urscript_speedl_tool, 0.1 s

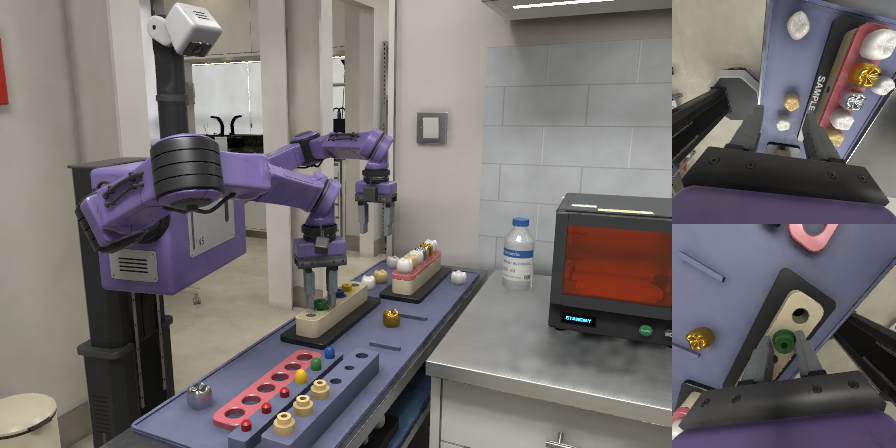R -34 373 1038, 0 100 0, -97 0 -26, 33. L 98 307 1369, 0 100 0, 89 0 -45, 55. Base. Camera 445, 0 21 98, 100 1 0

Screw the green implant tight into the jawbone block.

speedl(in_tool([0.000, 0.000, 0.000, 0.01, 0.00, -2.04]), a=5) # right
rq_move(167) # right
speedl(in_tool([0.000, 0.000, 0.000, 0.00, 0.00, 0.00]), a=5) # left
rq_move(106) # left
set_base([0.000, 0.000, 0.00])
